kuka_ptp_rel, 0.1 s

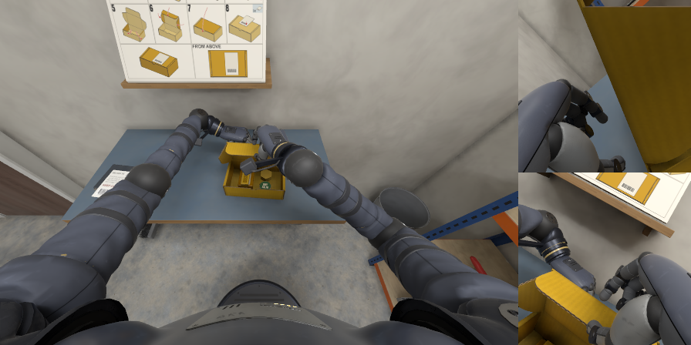R joints 38 20 -49 129 4 -80 54, 508 8 1061, 42 32 -85, 86 16 49, 15, tips 16 26 123, 16 68 124, 6 43 72, -10 40 64, -21 39 58. L joints 61 9 -38 32 98 -86 -92, 630 46 916, -6 -40 -91, 14 90 -41, 28, tips 15 -18 124, 15 -76 125, 6 -44 74, -10 -40 66, -22 -39 60. Torso joints 729. Base. Head 0 52. Camera 126 0 1433, 62 0 -79, 0 -100 0

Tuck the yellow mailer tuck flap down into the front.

R: PTP_REL {A1 -0.11, A2 1.87, A3 1.74, A4 0.87, A5 2.47, A6 1.69, A7 -0.72}
R: GRIP(27.7)
R: SET_thumb({thumb_x 0.7, thumb_y -1.2, thumb_z 0.0})
L: PTP_REL {A1 0.91, A2 0.85, A3 0.53, A4 -0.76, A5 0.19, A6 -1.30, A7 0.33}
